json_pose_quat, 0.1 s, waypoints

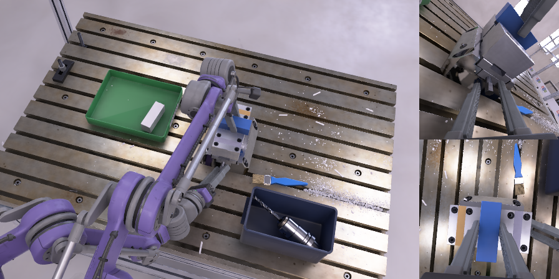R 723 -307 157, 7 -26 -96, -100 0 -7, 33. L 613 -300 53, 91 -31 -28, 0 -67 74, 32. Camera 81 -365 1168, 49 10 -87, 27 -96 4
{"right": {"position": [0.723, -0.307, 0.157], "rotation": [0.067, 0.699, -0.702, 0.118], "gripper": 0.033}, "left": {"position": [0.613, -0.300, 0.053], "rotation": [0.341, 0.771, 0.218, 0.492], "gripper": 0.032}}

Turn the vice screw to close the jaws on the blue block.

{"right": {"position": [0.724, -0.307, 0.150], "rotation": [0.086, 0.701, -0.700, 0.099], "gripper": 0.000}, "left": {"position": [0.617, -0.302, 0.052], "rotation": [0.342, 0.771, 0.217, 0.492], "gripper": 0.000}}
